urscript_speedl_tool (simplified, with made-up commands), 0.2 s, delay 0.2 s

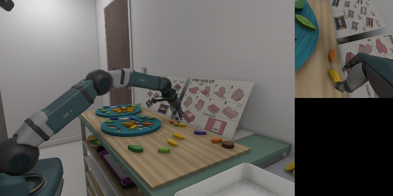R 171 309 1034, 27 95 -14, 43 1 90, 24, tips 15 20 125, 15 74 125, 6 43 74. Base. Camera 362, 0 17 98, 100 3 0

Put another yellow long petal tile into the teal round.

speedl(in_tool([0.001, -0.001, 0.055, 0.00, 0.00, 0.00]), a=5)
rq_move(217)
set_thumb([0.000, 0.017, 0.000])
set_index([0.000, -0.012, 0.000])
set_middle([0.000, 0.000, 0.000])
set_base([0.000, 0.000, 0.00])
